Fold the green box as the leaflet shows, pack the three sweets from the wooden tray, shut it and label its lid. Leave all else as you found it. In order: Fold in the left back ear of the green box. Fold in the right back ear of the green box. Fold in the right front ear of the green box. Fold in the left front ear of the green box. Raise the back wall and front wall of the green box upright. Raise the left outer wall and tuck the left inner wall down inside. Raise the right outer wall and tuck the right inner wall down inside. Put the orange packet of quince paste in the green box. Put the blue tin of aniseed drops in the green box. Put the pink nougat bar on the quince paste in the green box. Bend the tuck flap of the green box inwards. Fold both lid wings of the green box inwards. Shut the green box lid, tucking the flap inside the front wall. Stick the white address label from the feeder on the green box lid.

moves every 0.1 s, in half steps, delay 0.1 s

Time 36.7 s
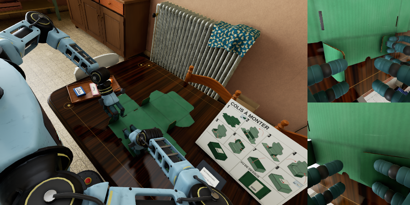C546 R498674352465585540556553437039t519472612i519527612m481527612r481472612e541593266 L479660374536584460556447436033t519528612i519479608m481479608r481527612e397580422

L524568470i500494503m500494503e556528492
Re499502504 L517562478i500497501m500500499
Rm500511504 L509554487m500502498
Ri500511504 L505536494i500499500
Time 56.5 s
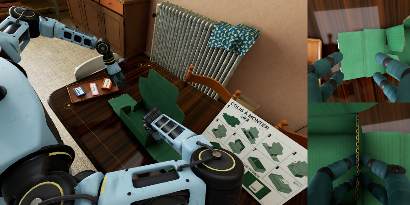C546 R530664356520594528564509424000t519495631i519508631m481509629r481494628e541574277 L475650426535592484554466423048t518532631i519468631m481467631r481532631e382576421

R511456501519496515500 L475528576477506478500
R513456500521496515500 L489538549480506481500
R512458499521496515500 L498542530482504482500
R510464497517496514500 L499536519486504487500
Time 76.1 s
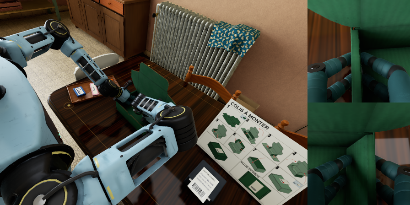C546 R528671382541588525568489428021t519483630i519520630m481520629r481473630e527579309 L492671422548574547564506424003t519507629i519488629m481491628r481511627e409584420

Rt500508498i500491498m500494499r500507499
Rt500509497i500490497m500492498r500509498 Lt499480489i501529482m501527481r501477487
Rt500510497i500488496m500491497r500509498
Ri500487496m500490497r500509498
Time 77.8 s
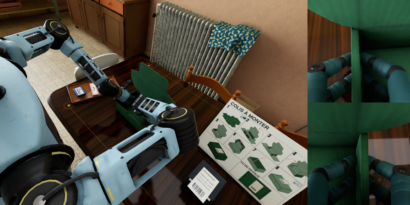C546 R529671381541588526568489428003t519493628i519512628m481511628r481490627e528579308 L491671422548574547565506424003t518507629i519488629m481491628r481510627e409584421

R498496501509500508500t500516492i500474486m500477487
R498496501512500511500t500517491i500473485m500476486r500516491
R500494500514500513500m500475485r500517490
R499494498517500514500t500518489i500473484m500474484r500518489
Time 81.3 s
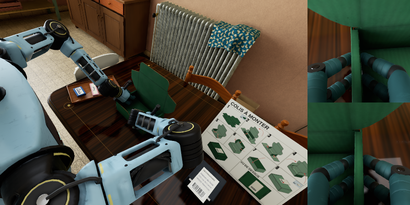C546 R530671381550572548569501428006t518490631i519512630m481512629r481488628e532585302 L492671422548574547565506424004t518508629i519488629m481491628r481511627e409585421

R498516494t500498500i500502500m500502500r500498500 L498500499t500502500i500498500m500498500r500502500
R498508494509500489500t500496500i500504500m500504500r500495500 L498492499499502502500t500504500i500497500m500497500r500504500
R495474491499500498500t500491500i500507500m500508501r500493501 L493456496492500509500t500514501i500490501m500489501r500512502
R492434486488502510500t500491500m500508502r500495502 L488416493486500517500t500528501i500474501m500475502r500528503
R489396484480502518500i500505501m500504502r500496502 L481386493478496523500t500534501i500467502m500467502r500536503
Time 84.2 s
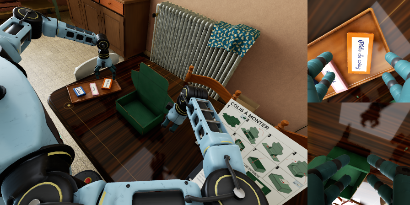C546 R538635354485596523454514412025t519479631i519520631m481521631r481479631e542571266 L449658455500600500600500502079t519548631i519452631m481452631r481548631e385576422

R513482467500540529500
R513482467501540531500
R514484469502538529500
R510488476502528520500
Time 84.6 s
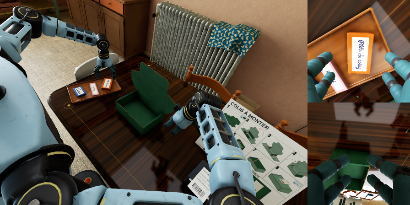C546 R540633350476593527437506423025t519479631i519520631m481521631r481479631e542572259 L449658455500600500600500502079t519548631i519452631m481452631r481548631e386575422

hold
hold
hold
hold
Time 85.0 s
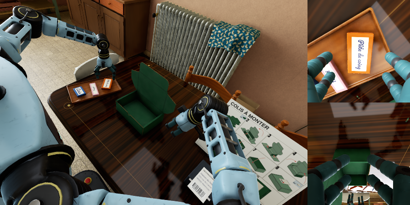C546 R541631347471591531427501431025t519479631i519520631m481521631r481479631e541573255 L450658455500600500600500502079t519548631i519452631m481452631r481548631e386575422

L501528489500502500500t500497500i500503500m500503500r500496500
L503554480t500488500i500518500m500517500r500482500
L502568479500504500500t500497500i500505500m500504500r500495500
L501566483t500486499i500520498m500520498r500480498
L499558490t500503500i500495500m500495500r500506500
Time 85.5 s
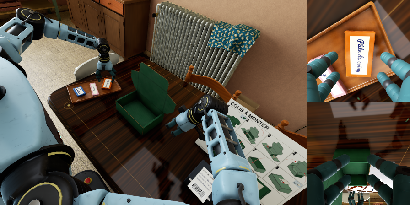C546 R541631347471591531427501431025t519479631i519520631m481521631r481479631e541573255 L450665453500600500600500501062t519540631i519462632m481461632r481538631e387577422

L498548494i500493500m500493500
L499532498r500511500
hold
hold
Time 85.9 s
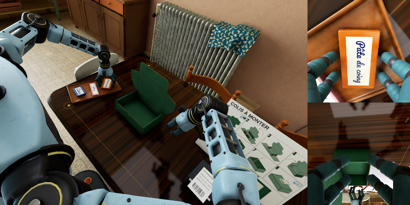C546 R541631347471591531427501431025t519479631i519520631m481521631r481479631e541573255 L450673452500600500600500500068t519542631i519459631m481458632r481542631e390581422

hold
Li500499500
Lm500499499
Lt500495500i500504500m500504500r500495500
hold
Lt500495500m500505500r500495500
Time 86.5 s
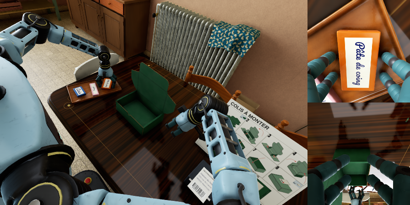C546 R541631347471591531427501431025t519479631i519520631m481521631r481479631e541573255 L450674452500600500600500500067t519541631i519458631m481458631r481542631e390581422

Lt500495500i500505500m500505500r500495500
Lt500495500r500495500
Lt500495500i500505500m500505500r500495500
Lt500495500i500505500m500505500r500495500
Lt500495500i500505500m500505500r500495500
L498502499t500498500i500505500m500505500r500495500
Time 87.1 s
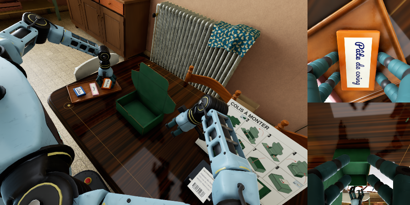C546 R541631347471591531427501431025t519479631i519520631m481521631r481479631e541573255 L450674452500600500600500500053t519533631i519464631m481464631r481534631e390581422

Lt500498500i500503500m500503500r500497500
Lt500495499i500508499m500509499r500492499
Lt500491499i500514498m500514498r500487498
Lt500491498m500515497r500486497
Li500514498m500514498
L499498498m500513498
L499482498i500513498
L499460498
L499428498
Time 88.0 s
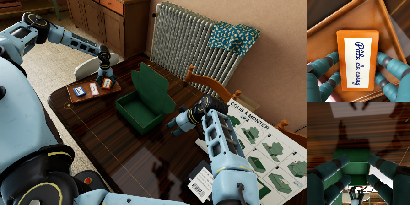C546 R541631347471591531427501431025t519479631i519520631m481521631r481479631e541573255 L450673452500600500600500500050t519532631i519466631m481466631r481532631e390581422

L499408498
L499422498
hold
hold
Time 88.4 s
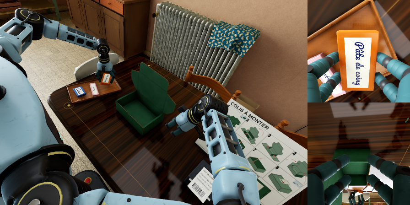C546 R541631347471591531427501431025t519479631i519520631m481521631r481479631e541573255 L450662452500600500600500500050t519532631i519466631m481466631r481532631e386577422

hold
hold
hold
hold
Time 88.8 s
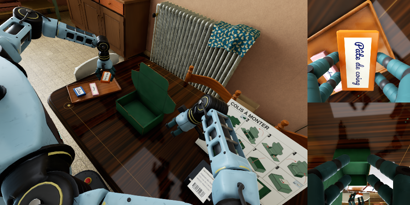C546 R541631347471591531427501431025t519479631i519520631m481521631r481479631e541573255 L450660452500600500600500500050t519532631i519466631m481466631r481532631e385576422

hold
L497498497
hold
hold
L499496496
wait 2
L499498498
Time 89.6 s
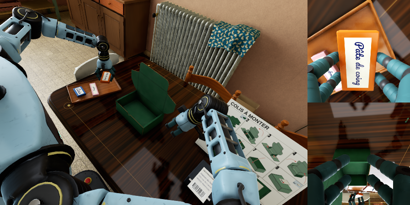C546 R541631347471591531427501431025t519479631i519520631m481521631r481479631e541573255 L450660452500600500600500500050t519532631i519466631m481466631r481532631e385576422

hold
L507496489500492500500
L523488472500476500500e521488502
L539482455500464500500
L549478446500454500500
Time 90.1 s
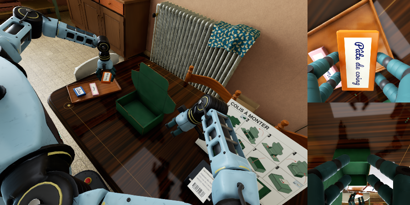C546 R541631347471591531427501431025t519479631i519520631m481521631r481479631e541573255 L451659451500600500600500504050t519532631i519466631m481466631r481532631e386576422

L553478440500452500500
L553478440500450500500
L553478440500450500500
L553476440500450500500
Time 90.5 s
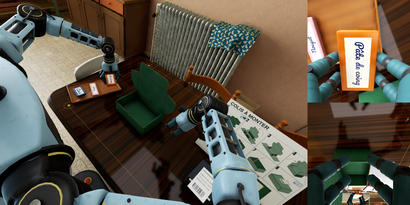C546 R541631347471591531427501431025t519479631i519520631m481521631r481479631e541573255 L459656442500600500596500529050t519532631i519466631m481466631r481532631e390573422

L555476438500450500500
L560476434500450500500
L568480428500456500500
L581484416500464500500
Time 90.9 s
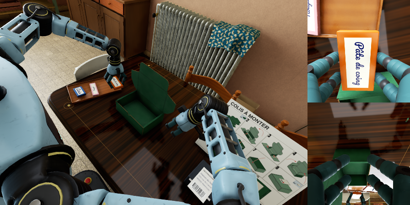C546 R541631347471591531427501431025t519479631i519520631m481521631r481479631e541573255 L470652431500600500582500557050t519532631i519466631m481466631r481532631e397571422

L591490406500476500500e595488482
L598494400500486500500
L599498398
L601502395
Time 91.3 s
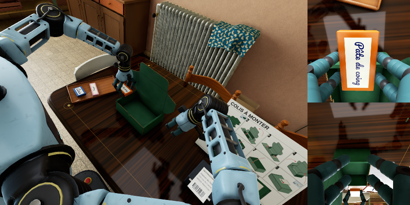C546 R541631347471591531427501431025t519479631i519520631m481521631r481479631e541573255 L482651419499600500574500567050t519532631i519466631m481466631r481532631e410569420

L590520409
L567554430
L541588457
L518610478
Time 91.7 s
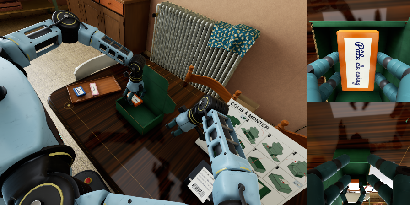C546 R541631347471591531427501431025t519479631i519520631m481521631r481479631e541573255 L498655404499600500573501568050t519532630i519466631m481466631r481532631e426572414

L504608493
L498590499
L496560501
L496532499
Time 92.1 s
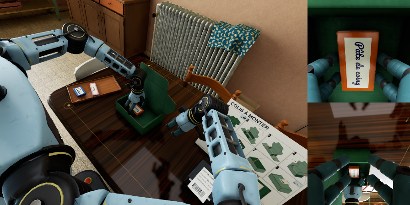C546 R541631347471591531427501431025t519479631i519520631m481521631r481479631e541573255 L500670402499600500573501568050t519532630i519466631m481466631r481532631e432581411

hold
L496504501
hold
hold
L496500501t500495500i500510499m500510499r500491499
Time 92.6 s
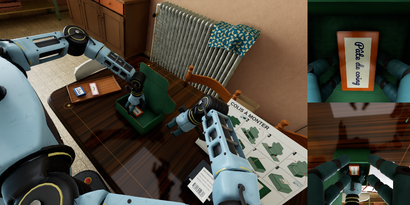C546 R541631347471591531427501431025t519479631i519520631m481521631r481479631e541573255 L500674402500600500573500568050t519532630i519466631m481466631r481532631e433583410

L496498501t500498500i500503500m500503500r500497500
Lt500501500i500499500m500499500r500501500
L496490501t500503500i500497500m500497500r500503500
L495456497t500505500i500495500m500495500r500505500
L492418494t500516500i500486500m500486500r500516500
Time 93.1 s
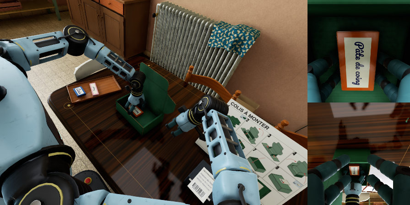C546 R541631347471591531427501431025t519479631i519520631m481521631r481479631e541573255 L500674402499600500573500568054t519534631i519463631m481463631r481534631e432583411

R498498499 L487388491t500513500i500490500m500489500r500513500e477432513
L479380492t500508500m500494500e469430515
L451398504r500503500
L420426519498502501500
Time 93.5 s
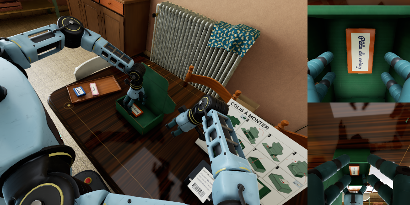C546 R541631347471591531427501431025t519479631i519520631m481521631r481479631e541573255 L498660401500600500573500568078t519547631i519453631m481453631r481547631e429574413

L391462532
L373488542498504501500
R496498501500500500500 L365504544
L362512547501504502500
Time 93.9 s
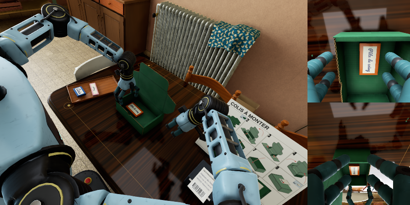C546 R541631347471591531427501431025t519479631i519520631m481521631r481479631e541573255 L485651405501600500574499567079t519548631i519453631m481453631r481548631e414568419

L361514545501504502500
L361516545499506502500
L361514545
L362516547499504502500e353544481
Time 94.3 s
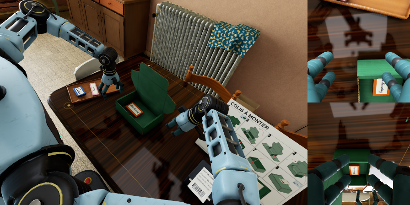C546 R541631347471591531427500431025t519479631i519520631m481521631r481479631e541573255 L463653413501600500576499566079t519548631i519453631m481453631r481548631e392569422

L362516547501504502500e355548468
L362516547501504502500
L360516548501504502500
L360514548501504502500
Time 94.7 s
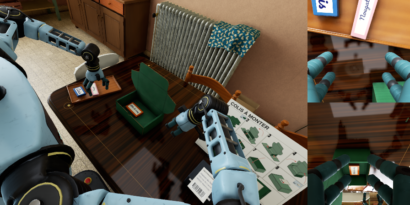C546 R541631347471591531427500431025t519479631i519520631m481521631r481479631e541573255 L445655419501600500577500564079t519548631i519453631m481453631r481548631e369576417

L360514548501504502500
L367514543501504502500
L401512531
hold
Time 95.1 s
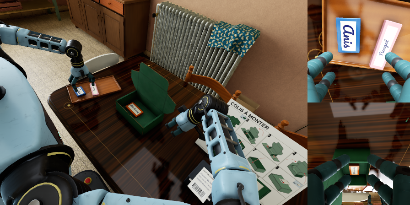C546 R541631347471591531427500431025t519479631i519520631m481521631r481479631e541573256 L421657428501600500578499562079t519548631i519453631m481453631r481548631e350582406

hold
hold
hold
hold
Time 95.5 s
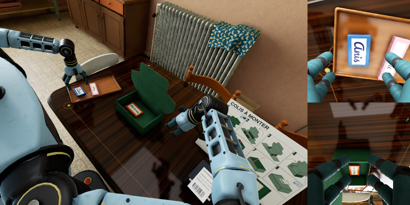C546 R541631347471591531427500431025t519479631i519520631m481521631r481479631e541573256 L413659430500600500579500562079t519548631i519453631m481453631r481548631e345584401

L498520501t500494500i500505500m500505500r500495500
L497542503500502500500t500490500i500510500m500510500
L497554505t500495500i500504500m500504500r500495500
L499556504t500495500i500504500m500504500r500495500
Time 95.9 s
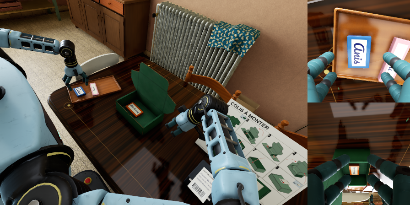C546 R541631347471591531427501431025t519479631i519520631m481521631r481479631e541573256 L413661430500600500579500561070t519542631i519457631m481457631r481545631e346583402

L499548502i500503500m500503500r500495500
L498540499t500499500i500502500m500502500r500498500
L498536499t500495500i500508500m500508500r500493500
L499532498t500498500i500502500m500502500r500497500
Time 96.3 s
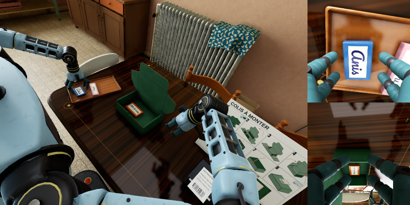C546 R541631347471591531427500431025t519479631i519520631m481521631r481479631e541573256 L413669431499600500579501561061t519538631i519461631m481461631r481540631e349583405

L499522498t500501500r500499500
L499512498t500502500
hold
hold
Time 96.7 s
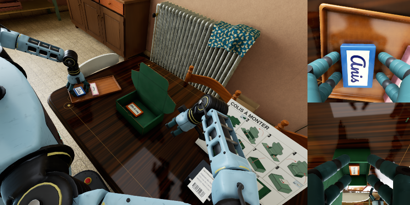C546 R541631347471591531427500431025t519479631i519520631m481521631r481479631e541573256 L413674431500600500579500561058t519537631i519463631m481463631r481537631e350583406

L499500498m500499500
hold
Lt500495500i500505500m500505500r500495500
hold
Lt500495500i500505500r500495500
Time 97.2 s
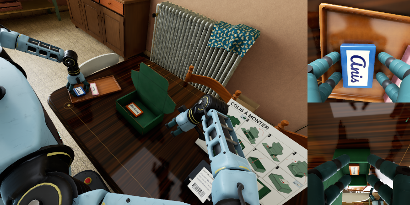C546 R541631347471591531427500431025t519479631i519520631m481521631r481479631e541573256 L413674431500600500579500561054t519535631i519465631m481465631r481536631e350583406

Lt500495500i500505500m500505500r500495500
Lt500495500i500505500m500505500r500495500
Lt500499500i500501500m500505500r500495500
Lt500498499i500503499m500503499r500498499
Lt500495499i500509498m500508498r500493499
Lt500491498i500514497m500514497r500487497
Lt500491498i500515497m500514497r500486497
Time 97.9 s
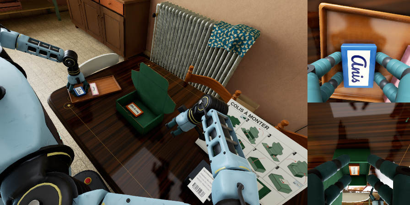C546 R541631347471591531427500431025t519479631i519520631m481521631r481479631e541573256 L413674431500600500579500561046t519531631i519469631m481469631r481531631e350583406

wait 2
L499496498
L499480498
L499458498
L500428500
L499410498
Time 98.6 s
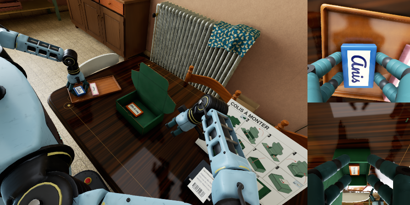C546 R541631348471591531427500431025t519479631i519520631m481521631r481479631e541573256 L413671431500600500579500561045t519530630i519469631m481469631r481531631e349583405

L499426498
L499454498
hold
L499492498
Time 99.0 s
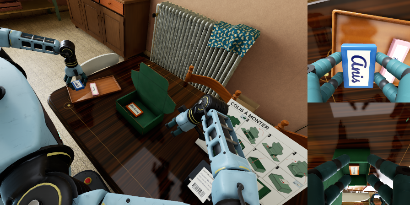C546 R541631347471591531427500431025t519479631i519520631m481521631r481479631e541573256 L413660431500600500579500561045t519530630i519469631m481469631r481531631e346583402

hold
hold
L542492494500498500500
L587486491500496500500
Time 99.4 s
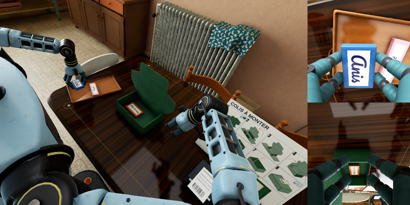C546 R541631347471591531427500431025t519479631i519520631m481521631r481479631e541573256 L413659431500600500579500561045t519530630i519469631m481469631r481531631e346583402

L624480489500494500500
L640478486500494500500
L643478483500494500500
L643478483501494498500
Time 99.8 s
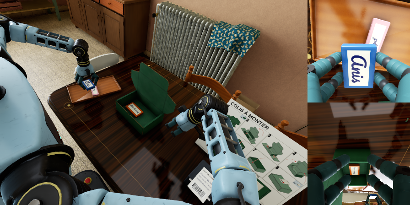C546 R541631348471591531427500431025t519479631i519520631m481521631r481479631e541573256 L432657430499600500578501563045t519530630i519469631m481469631r481531631e358580412

L641478482501494498500
L641476483501494498500
L641476483499494498500
L642478479499494498500
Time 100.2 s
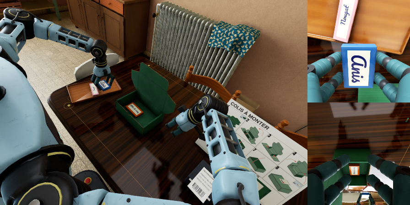C546 R541631347471591531427501431025t519479631i519520631m481521631r481479631e541573256 L454653428499600500575500566045t519530630i519469631m481469631r481531631e379577420

L637482464
L630486447501496498500
L620490425
L609494410
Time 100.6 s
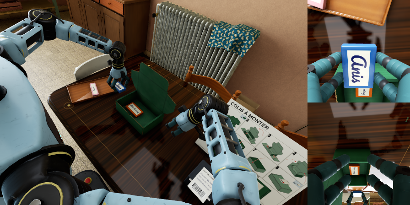C546 R541631347471591531427500431025t519479631i519520631m481521631r481479631e541573255 L476651422499600500574501568045t519530630i519469631m481469631r481531631e400576422

L602498401
L599498398e610502463
L599500396e610504455
L598500394e608506447
